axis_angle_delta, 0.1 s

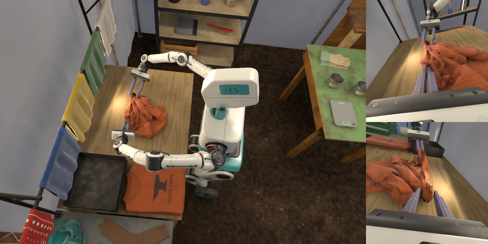R 636 -212 848, 17 85 -49, 99 -15 8, 45. L 615 18 873, 18 -85 -50, -98 -16 -9, 5. Base. Camera 203 672 2304, 3 -46 -89, -98 -18 6

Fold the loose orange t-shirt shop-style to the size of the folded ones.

right position: 0.0 0.0 0.0; gripper: 6.4
left position: 0.0 0.0 0.0; gripper: 0.7
base: 0.0 0.0 0.0
